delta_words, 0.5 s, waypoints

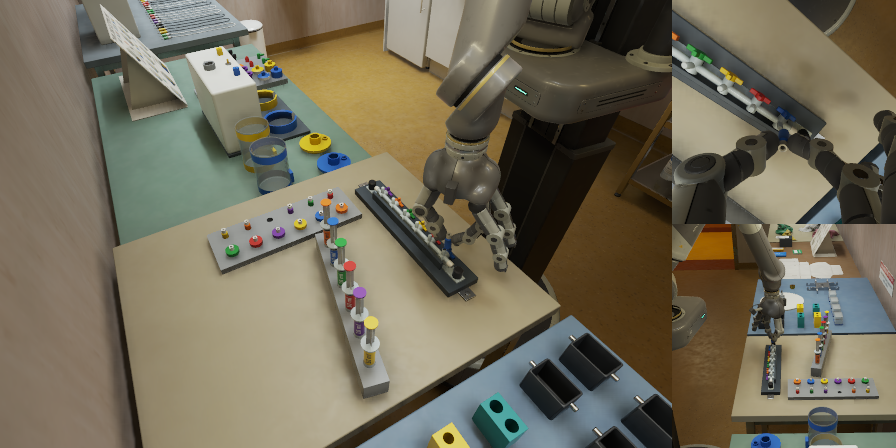R 185 502 477, 4 100 -1, 88 -4 -47, 7, tips 0 -17 175, 30 97 176, 0 14 177, -30 94 176. Base. Camera 599, -3 70 71, 100 4 0

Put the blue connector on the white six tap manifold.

R down 6 tipaway 0 close 7t500506498i500500500m500490496r500500500 B500500500
